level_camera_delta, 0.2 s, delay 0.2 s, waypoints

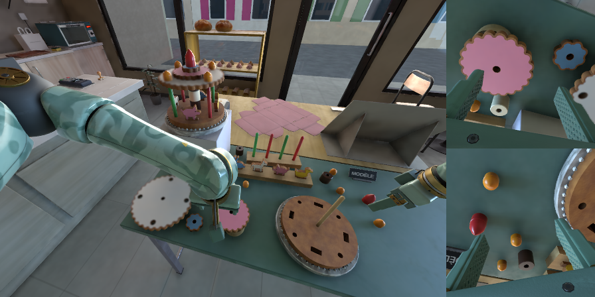R 467 419 245, -10 97 23, -92 -1 -39, 78. L -14 420 227, 3 98 21, -99 0 16, 83. Base. Head 0 41. Camera 535, 0 66 75, 100 0 0

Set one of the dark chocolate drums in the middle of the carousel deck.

R479537587530490513481 L511527550527521493483
